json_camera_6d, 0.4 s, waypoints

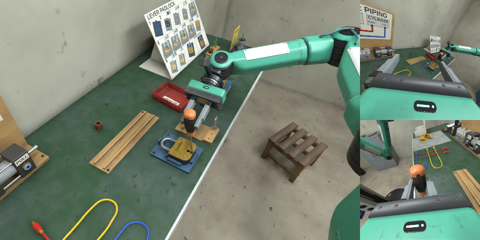R 30 5 691, -46 83 -32, -87 -34 36, 32. L -109 206 294, -22 -64 73, 97 -22 11, 110. Base. Camera 675, 7 -71 -70
{"right": {"position": [0.030, 0.005, 0.691], "rotation": [-0.185, -0.445, -0.876, -0.870, -0.341, 0.357], "gripper": 0.032}, "left": {"position": [-0.109, 0.206, 0.294], "rotation": [-0.092, -0.736, -0.671, 0.970, -0.217, 0.106], "gripper": 0.110}, "base": [0.000, 0.000, 0.000]}

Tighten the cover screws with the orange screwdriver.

{"right": {"position": [0.032, 0.008, 0.692], "rotation": [-0.255, -0.489, -0.834, -0.746, -0.450, 0.491], "gripper": 0.000}, "left": {"position": [-0.109, 0.205, 0.294], "rotation": [-0.091, -0.735, -0.672, 0.970, -0.217, 0.106], "gripper": 0.110}, "base": [0.000, 0.000, 0.000]}
